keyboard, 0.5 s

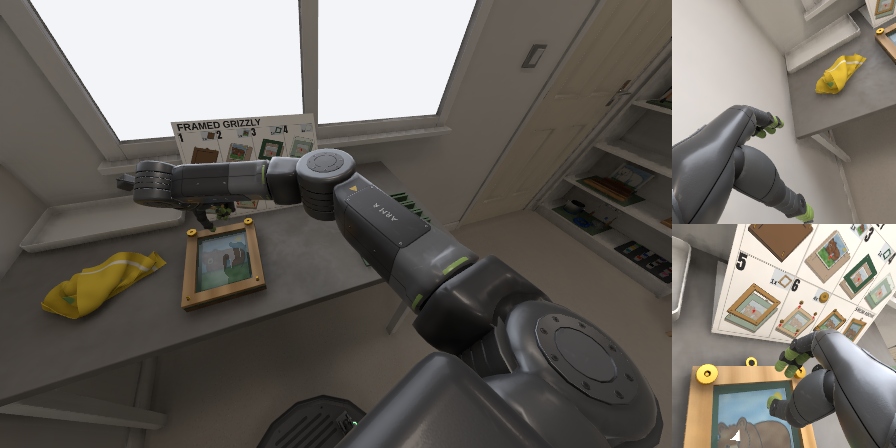R -300 450 440, -1 100 0, 19 0 98, 31, tips 15 24 124, 24 69 125, 6 70 125, -10 40 66, -21 39 60. L -479 193 -114, 0 100 0, 59 0 -81, 96, tips 15 12 123, 21 -106 124, 4 -106 125, -13 -107 122, -28 -104 102. Base. Head -36 40. Camera 540, 4 71 71, 100 -6 0

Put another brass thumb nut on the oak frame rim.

R> d112 r17 w4 e19
